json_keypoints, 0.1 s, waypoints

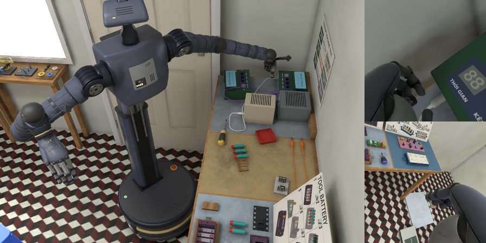R 379 -473 426, 0 0 -100, 100 0 0, 96, tips 15 -12 123, 21 106 124, 4 106 125, -13 107 122, -28 104 102. L 142 852 56, 11 -1 -99, 63 -77 7, 12, tips 17 -28 106, 18 -66 108, 7 -44 74, -10 -41 65, -21 -39 59. Base. Camera 1248 -531 1311, -62 39 -68, 59 81 -7
{"right": {"points": [379.1, -473.0, 545.8, 321.0, -473.0, 425.9, 437.0, -473.0, 425.8], "thumb": [14.9, -12.0, 123.1], "index": [21.1, 105.7, 124.2], "middle": [3.9, 106.3, 125.3], "ring": [-12.5, 106.7, 121.6], "little": [-28.2, 104.4, 102.2]}, "left": {"points": [129.3, 852.7, 175.0, 152.3, 839.8, 56.8, 132.5, 864.2, 54.5], "thumb": [17.1, -28.2, 106.3], "index": [17.7, -66.0, 107.6], "middle": [6.6, -43.5, 74.0], "ring": [-9.8, -40.6, 65.2], "little": [-21.1, -38.8, 59.2]}, "base": [0.0, 0.0, 0.000]}

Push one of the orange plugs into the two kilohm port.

{"right": {"points": [377.5, -474.3, 545.6, 319.5, -474.3, 425.7, 435.5, -474.2, 425.6]}, "left": {"points": [116.1, 816.6, 198.7, 146.9, 811.5, 81.7, 126.2, 836.6, 79.7], "thumb": [17.1, -27.7, 106.4], "index": [17.4, -66.2, 107.4], "middle": [6.6, -43.5, 74.1], "ring": [-9.9, -40.0, 65.8], "little": [-20.8, -38.8, 59.3]}, "base": [0.1, 0.0, -0.001]}
